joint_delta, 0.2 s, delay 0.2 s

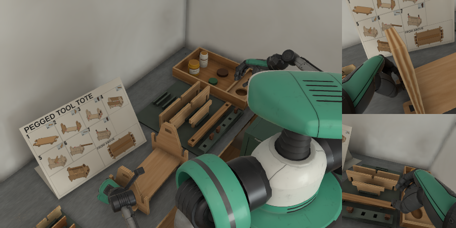R joints 40 59 -35 78 104 -49 -17, 574 -321 199, 6 48 -87, 94 25 21, 28, tips 15 25 124, 21 68 125, 4 69 125, -12 69 122, -28 71 109. L joints -26 22 12 123 22 -52 38, 392 312 56, 22 -32 -92, -88 -47 -5, 7, tips 16 -32 124, 15 -63 125, 7 -45 63, -10 -43 56, -22 -42 50. Torso joints 356. Base. Camera -311 471 1131, 63 -33 -70, -46 -89 0

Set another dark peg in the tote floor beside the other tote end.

R500499500499500500500501t500499500i500500500m500500499r500500500l500500500 L505495491490487507499493t504479492i503520493m500500500r500500500l501500500 B500500500
